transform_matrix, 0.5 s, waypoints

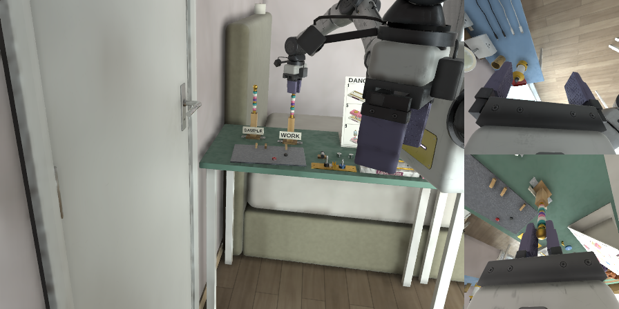R 156 -828 226, 0 0 -100, -71 -71 0, 18. L 342 432 451, 6 0 -100, -63 -77 -4, 94. Camera 544 833 598, -8 -93 -36, -100 8 2
right matrix: 0.708 -0.706 0.003 0.156 -0.706 -0.708 0.000 -0.828 0.002 -0.002 -1.000 0.226; gripper: 0.018
left matrix: 0.774 -0.631 0.056 0.342 -0.632 -0.775 0.003 0.432 0.042 -0.038 -0.998 0.451; gripper: 0.094

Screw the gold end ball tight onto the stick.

right matrix: 0.701 -0.713 0.003 0.156 -0.713 -0.701 -0.001 -0.828 0.003 -0.002 -1.000 0.226; gripper: 0.033
left matrix: 0.774 -0.631 0.057 0.342 -0.632 -0.775 0.003 0.432 0.042 -0.038 -0.998 0.451
